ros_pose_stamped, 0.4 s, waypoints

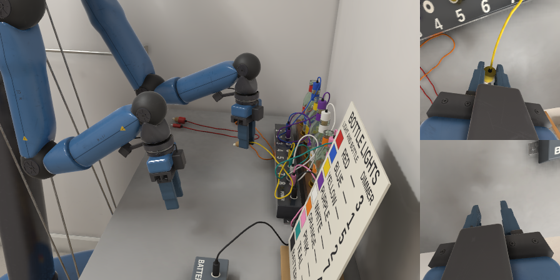R 415 -251 92, 24 0 -97, 0 -100 0, 41. L 567 72 96, 6 -2 -100, -45 -89 -1, 23. Base. Camera 586 -1146 675, -9 90 -43, 99 12 3
right_pose: {position: {x: 0.4149, y: -0.2508, z: 0.0923}, orientation: {x: 0.993, y: -0.001, z: 0.119, w: 0.001}}
right_gripper: {position: 0.0413}
left_pose: {position: {x: 0.5674, y: 0.0719, z: 0.0961}, orientation: {x: 0.972, y: -0.232, z: 0.033, w: 0.003}}
left_gripper: {position: 0.0233}
base: {forward: 0.0000, left: 0.0000, turn_left: 0.000}

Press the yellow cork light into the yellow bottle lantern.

right_pose: {position: {x: 0.4152, y: -0.2508, z: 0.0921}, orientation: {x: 0.993, y: -0.001, z: 0.119, w: 0.001}}
left_pose: {position: {x: 0.6109, y: 0.1282, z: 0.1903}, orientation: {x: 0.975, y: -0.131, z: 0.178, w: 0.024}}
left_gripper: {position: 0.0004}
base: {forward: 0.0000, left: 0.0001, turn_left: 0.000}
